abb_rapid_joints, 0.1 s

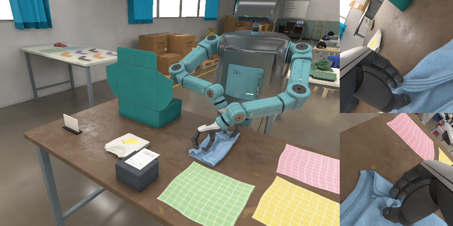R joints 68 21 -86 98 68 -53 -10, 401 42 831, -1 -4 -100, 8 100 -4, 24, tips 15 27 124, 21 66 125, 4 67 125. L joints 70 14 -80 62 79 -38 -39, 594 -11 824, 23 -3 -97, -25 96 -9, 24, tips 15 -28 124, 21 -66 126, 4 -66 125. Torso joints 301. Base. Camera 1418 345 1395, -76 -50 -42, -56 83 3
T_ROB_R: MoveAbsJ [68.2,20.7,-86.4,97.8,68.2,-52.7,-10.5], vmax, fine, tool0;
T_ROB_R: g_MoveTo 24.2;
T_ROB_R: Set_thumb [14.7,27.2,124.1];
T_ROB_R: Set_index [21.1,66.2,125.4];
T_ROB_R: Set_middle [4.4,66.7,125.2];
T_ROB_L: MoveAbsJ [69.8,13.7,-79.6,61.9,79.2,-38.2,-39.1], vmax, fine, tool0;
T_ROB_L: g_MoveTo 23.7;
T_ROB_L: Set_thumb [15.1,-27.6,124.4];
T_ROB_L: Set_index [20.9,-66.2,125.5];
T_ROB_L: Set_middle [3.9,-66.3,125.3];
Set_torso [301.4];
Set_base [0.0,0.0,0.0];

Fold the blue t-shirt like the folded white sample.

T_ROB_R: MoveAbsJ [67.0,20.0,-85.7,97.5,66.6,-50.5,-9.4], vmax, fine, tool0;
T_ROB_R: Set_thumb [14.6,26.6,124.3];
T_ROB_R: Set_index [21.2,67.0,125.4];
T_ROB_R: Set_middle [4.5,66.8,125.2];
T_ROB_L: MoveAbsJ [71.9,13.1,-80.6,60.2,78.8,-42.5,-37.7], vmax, fine, tool0;
T_ROB_L: g_MoveTo 23.5;
T_ROB_L: Set_thumb [15.1,-27.9,124.2];
T_ROB_L: Set_middle [3.9,-66.4,125.3];
Set_base [0.0,-0.2,0.0];
